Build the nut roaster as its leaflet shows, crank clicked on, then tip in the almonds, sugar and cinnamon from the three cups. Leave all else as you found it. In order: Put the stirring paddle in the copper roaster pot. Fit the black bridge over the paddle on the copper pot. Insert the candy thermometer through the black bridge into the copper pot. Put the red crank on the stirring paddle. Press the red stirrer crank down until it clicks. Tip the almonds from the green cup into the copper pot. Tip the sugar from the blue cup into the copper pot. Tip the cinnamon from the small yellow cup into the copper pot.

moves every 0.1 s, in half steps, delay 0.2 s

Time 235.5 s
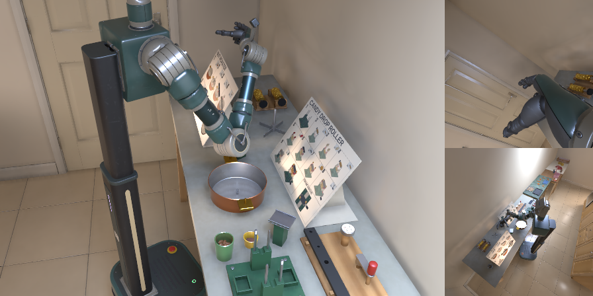C535 R506636650422487561560509579096t515488623i524605624m506606625r490540566l479539560e505699546

R539440507524486594500e479510525
R557444508525484605500e476510527
R578454504527480617500e472512530
R596472505528476628500e469512532
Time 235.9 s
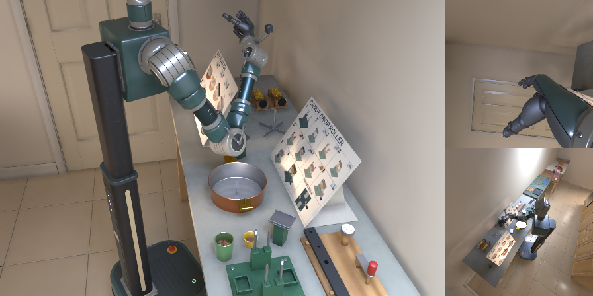C535 R513623651440437549542527586096t515488623i524605624m506606625r490540566l479539560e501702550

R613500507531472639500e465510533
R622532512534470645500e463510534
R626568520539468651500e462508538
R619606528542468656500
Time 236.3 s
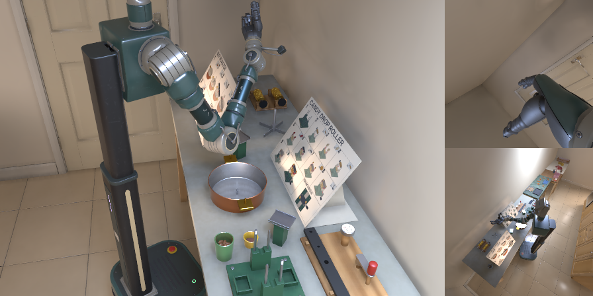C535 R537618651512404527497527596096t515488623i524605624m506606625r490540566l479539560e495704557

R600640535544470657500
R573658537546472653500e468504531
R545660533548476646500e479502522
R527654522547484636500e495500507
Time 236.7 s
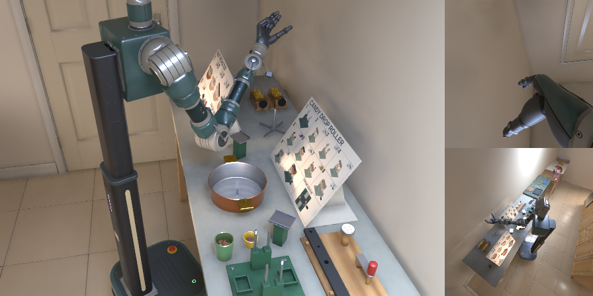C535 R563642656589458517471476593096t515488623i524605624m506606625r490540566l479539560e487705564

R519644505544490626500e513498490
R515632490541498616500e525498477
R509620480536504609500e530496471
R501608476534510603500e532496469
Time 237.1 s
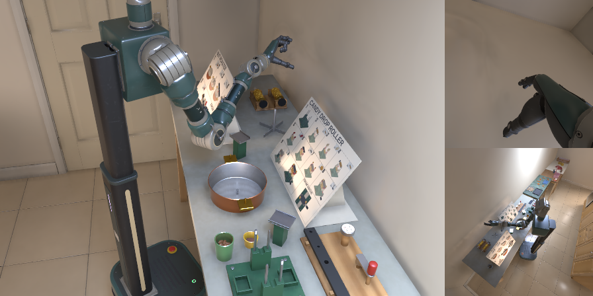C535 R570677660588540528506434575096t515488623i524605624m506606625r490540566l479539560e488705562

R494598474530516599500e529494469
R488588472526520590500e528494470
R485576471522522582500e524494473
R482566471519522575500e524496476
